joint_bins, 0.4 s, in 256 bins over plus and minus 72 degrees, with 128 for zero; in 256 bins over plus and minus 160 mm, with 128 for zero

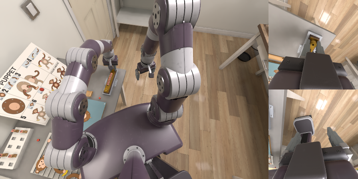R joints 12 11 26 124 0 20 -12, 332 -248 124, 0 0 -100, 0 -100 0, 94. L joints -31 56 18 57 0 50 8, 512 -78 56, 0 0 -100, -38 -92 0, 24. Torso joints 765. Base. Camera -1 -26 758, 38 -17 -91, -40 -92 0

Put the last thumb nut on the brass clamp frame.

128 128 128 128 128 128 128 255 128 128 128 128 128 128 47 0 128 128 128 128
